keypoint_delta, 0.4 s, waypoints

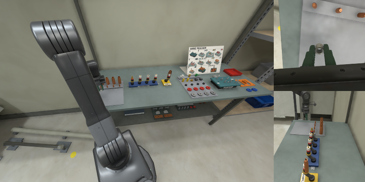R -310 545 572, 0 100 1, 93 0 38, 20. Base. Camera 620, 0 70 71, 100 0 0

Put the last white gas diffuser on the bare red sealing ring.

R628440543514500531480500508 B500500500
